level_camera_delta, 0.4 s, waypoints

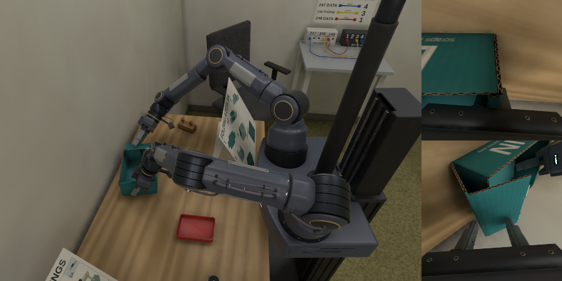R -320 818 884, -52 56 -64, 7 -72 -69, 52. L -298 878 675, -53 84 -9, 6 -7 -100, 11. Base. Camera 904, 0 67 74, 100 0 0

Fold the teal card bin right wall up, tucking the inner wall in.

R503512473536500504499 L501505500495500502496 B500500500
